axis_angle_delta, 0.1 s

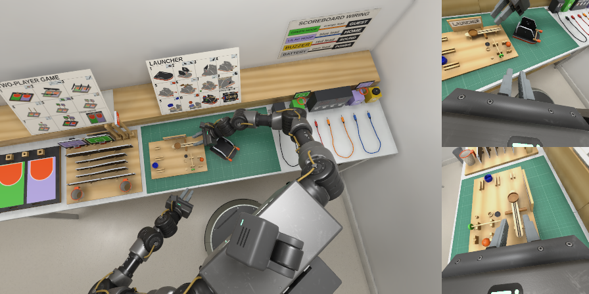R 575 -124 72, 42 64 -65, 84 -55 0, 32. L 387 69 132, 30 -73 -61, -93 -37 -1, 14. Base. Camera 177 57 1385, 21 -19 -96, -67 -74 0

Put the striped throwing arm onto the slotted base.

right position: 0.5 0.8 -0.6; rotation: 0.17 0.36 -0.92 0.1
left position: 0.0 0.0 0.0
base: 0.0 0.0 0.0
